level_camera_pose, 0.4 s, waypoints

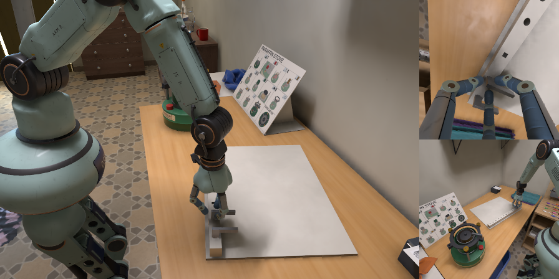R 5 570 564, 1 100 0, 100 -1 2, 24, tips 0 -20 147, 17 10 147, -18 10 146. Base. Camera 644, 0 53 85, 100 1 0
R501643391501600500600499502024t500500500i500500500m500500500 B500500500

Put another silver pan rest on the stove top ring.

R501644391501600500600499502019t500505500i496498500m504498500
